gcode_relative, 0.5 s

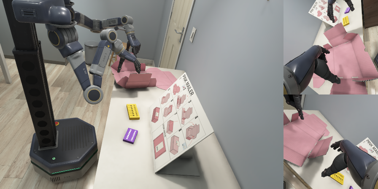R 410 -192 175, 6 0 -100, 100 -1 6, 96, tips 15 -9 124, 21 103 125, 4 103 125, -19 104 122, -29 101 104. L 501 52 162, 1 1 -100, -32 95 0, 71, tips 15 12 123, 15 -104 124, 6 -44 75, -10 -40 66, -21 -39 60. Base. Camera 117 -1090 660, 34 75 -56, 94 -32 15

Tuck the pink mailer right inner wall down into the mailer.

T1 G91 G1 X2.0 Y3.7 Z-0.1 A-0.1 B0.2 C0.0 S96.0
T2 G91 G1 X2.0 Y3.6 Z-1.2 A-0.2 B0.2 C0.0 S71.0
M100 (base) 1.9 2.1 -0.1
